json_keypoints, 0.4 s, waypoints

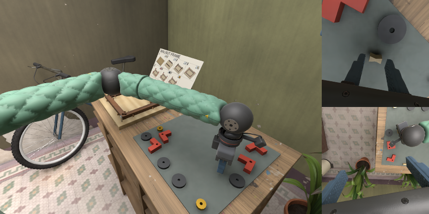R 678 -419 483, 0 0 -100, 0 100 0, 110. L 685 -263 41, 0 0 -100, -98 -19 0, 38. Base. Camera 284 -330 519, 64 55 -54, 64 -77 -3
{"right": {"points": [678.0, -419.5, 602.6, 677.8, -484.4, 482.5, 677.8, -354.4, 482.6]}, "left": {"points": [684.8, -262.5, 161.3, 656.2, -268.3, 41.3, 713.2, -257.4, 41.3]}, "base": [0.0, 0.0, 0.000]}

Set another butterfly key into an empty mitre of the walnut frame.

{"right": {"points": [677.7, -419.2, 602.7, 677.5, -484.2, 482.7, 677.5, -354.2, 482.7]}, "left": {"points": [684.0, -261.9, 150.7, 655.5, -267.8, 30.7, 712.4, -256.9, 30.7]}, "base": [0.0, 0.1, 0.000]}
